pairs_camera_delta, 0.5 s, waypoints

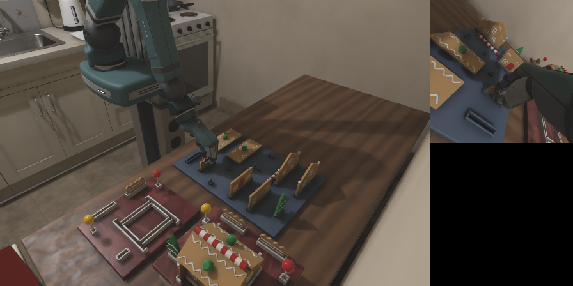R -23 52 841, 3 82 58, 72 38 -58, 1, tips 15 37 124, 24 53 125, 7 53 125. Base. Camera 1456, 0 -79 -61

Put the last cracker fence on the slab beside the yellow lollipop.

position x=-1 y=-11 z=-7 rotation rx=+0.0 ry=+0.0 rz=+0.1 grip=-1 thumb thumb_x=+1 thumb_y=+10 thumb_z=-3 index index_x=-1 index_y=-5 index_z=-2 middle middle_x=-1 middle_y=-6 middle_z=-3 | base forward=+0 left=+0 turn_left=+0.0
